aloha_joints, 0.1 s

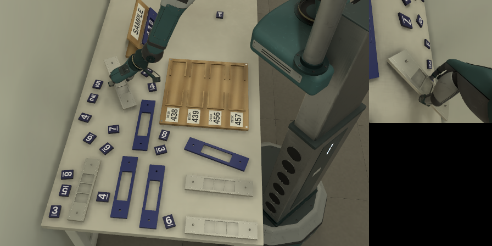R joints -43 86 74 -25 -42, 535 431 829, 46 -12 -88, 26 97 0, 31, tips 15 16 125, 15 80 125, 6 45 62. Torso joints 868. Base. Camera -414 883 1989, 45 -37 -81, -63 -78 0
[-0.754, 1.496, 1.291, -0.437, -0.727, 0.32, 0.015, 0.016, 0.125, 0.015, 0.080, 0.125, 0.006, 0.045, 0.062, 0.868, 0.000, 0.000, 0.000]

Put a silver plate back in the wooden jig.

[-0.740, 1.363, 1.549, -0.551, -0.706, 0.17, 0.015, 0.032, 0.122, 0.016, 0.064, 0.123, 0.006, 0.045, 0.062, 0.868, 0.000, 0.000, 0.000]
